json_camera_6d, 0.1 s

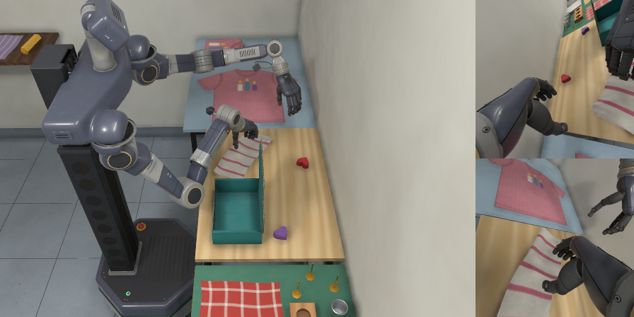R 17 -73 1634, 0 71 70, 55 -59 60, 63, tips 15 8 124, 21 85 125, 4 86 125, -13 86 122, -28 88 110. L 195 -208 1670, 4 75 66, -47 -57 67, 67, tips 15 -6 125, 21 -87 125, 4 -88 126, -12 -88 121, -27 -87 110. Base. Camera 1178, -1 -71 -70
{"right": {"position": [0.017, -0.073, 1.634], "rotation": [-0.837, -0.387, 0.388, 0.548, -0.586, 0.598], "gripper": 0.063, "thumb": [0.015, 0.008, 0.124], "index": [0.021, 0.085, 0.125], "middle": [0.004, 0.086, 0.125], "ring": [-0.013, 0.086, 0.122], "little": [-0.028, 0.088, 0.110]}, "left": {"position": [0.195, -0.208, 1.670], "rotation": [-0.880, 0.336, -0.337, -0.474, -0.567, 0.674], "gripper": 0.067, "thumb": [0.015, -0.006, 0.125], "index": [0.021, -0.087, 0.125], "middle": [0.004, -0.088, 0.126], "ring": [-0.012, -0.088, 0.121], "little": [-0.027, -0.087, 0.110]}, "base": [0.000, 0.000, 0.000]}

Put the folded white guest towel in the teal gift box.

{"right": {"position": [0.017, -0.077, 1.637], "rotation": [-0.862, -0.357, 0.361, 0.508, -0.607, 0.611], "gripper": 0.063, "thumb": [0.016, 0.007, 0.124], "index": [0.021, 0.085, 0.125], "middle": [0.004, 0.086, 0.125], "ring": [-0.013, 0.086, 0.122], "little": [-0.028, 0.088, 0.109]}, "left": {"position": [0.198, -0.212, 1.669], "rotation": [-0.885, 0.333, -0.324, -0.463, -0.572, 0.677], "gripper": 0.066, "thumb": [0.015, -0.006, 0.125], "index": [0.021, -0.087, 0.125], "middle": [0.004, -0.088, 0.126], "ring": [-0.012, -0.088, 0.121], "little": [-0.027, -0.090, 0.109]}, "base": [0.000, 0.000, 0.000]}
